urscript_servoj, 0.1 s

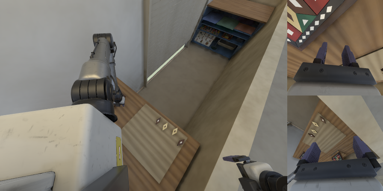R joints 84 29 -79 107 88 -99 78, 480 -80 1244, 0 0 -100, 0 -100 0, 94. L joints -4 84 -89 123 -4 -39 -10, 22 422 883, -1 0 -100, 98 -22 -1, 44. Torso joints 538. Base. Camera 170 64 1668, 8 46 -88, 99 -16 0
servoj([1.4711, 0.5038, -1.3838, 1.8751, 1.5279, -1.7295, 1.3598]) # right
rq_move(0) # right
servoj([-0.0699, 1.4704, -1.5498, 2.1543, -0.0674, -0.6799, -0.1673]) # left
rq_move(136) # left
set_torso([0.538])
set_base([0.000, 0.000, 0.0000])

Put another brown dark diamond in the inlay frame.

servoj([0.1163, 1.4232, -1.6159, 2.1951, 0.1004, -0.7678, -0.3088]) # left
set_base([0.000, 0.000, -0.0002])
